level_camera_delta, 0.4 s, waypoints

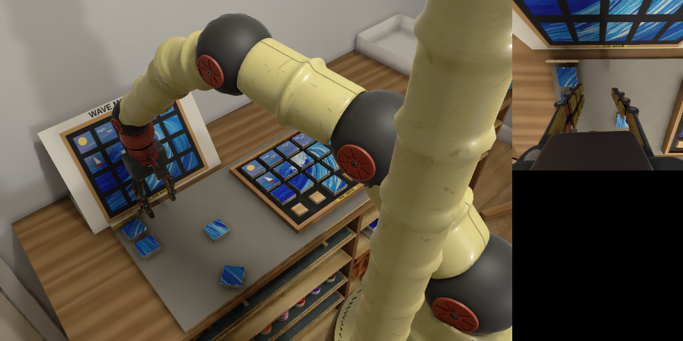R -293 845 751, 1 100 0, 76 -1 65, 59. Base. Camera 940, -3 70 71, 100 5 0

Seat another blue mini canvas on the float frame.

R422526466500500501500 B500500500
